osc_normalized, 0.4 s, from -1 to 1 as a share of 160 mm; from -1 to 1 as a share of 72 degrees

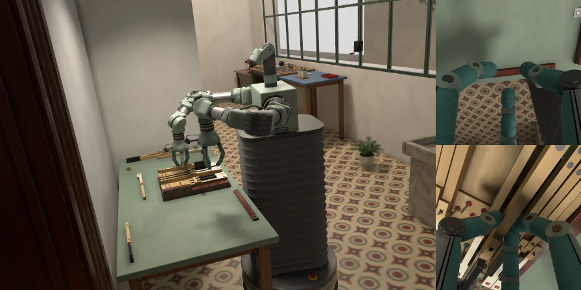R 520 -19 92, 4 5 -100, 15 -99 -5, 6, tips 0 -15 146, 6 7 143, -5 7 143. L 371 333 220, 0 0 -100, 52 -85 0, 31, tips 0 24 147, 20 -12 147, -21 -12 147. Base. Camera 395 1760 771, -4 -95 -31, -99 8 -12

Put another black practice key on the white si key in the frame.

[-0.001, 0.001, -0.019, 0.000, 0.000, 0.000, 0.92, 0.000, 0.000, 0.000, 0.000, 0.000, 0.000, 0.000, 0.000, 0.000, 0.001, -0.002, 0.000, 0.000, 0.000, 0.000, 0.56, 0.000, 0.000, 0.000, 0.000, 0.000, 0.000, 0.000, 0.000, 0.000, 0.000, 0.000, 0.000]
